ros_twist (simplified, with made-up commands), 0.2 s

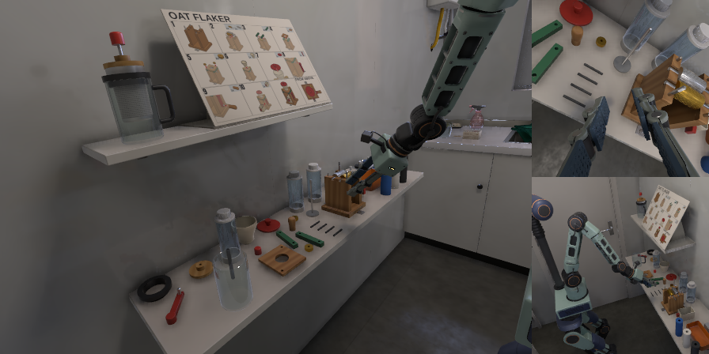R 514 -108 152, 69 -2 -72, 51 -69 51, 35. Base. Camera 108 597 480, 71 -62 -33, -68 -73 -11

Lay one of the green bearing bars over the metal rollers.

twist: {linear: {x: 0.023, y: 0.208, z: -0.083}, angular: {x: 0.70, y: 0.07, z: -0.71}}
gripper: {position: 0.035}
cmd_vel: {linear: {x: 0.000, y: 0.000}, angular: {z: 0.00}}
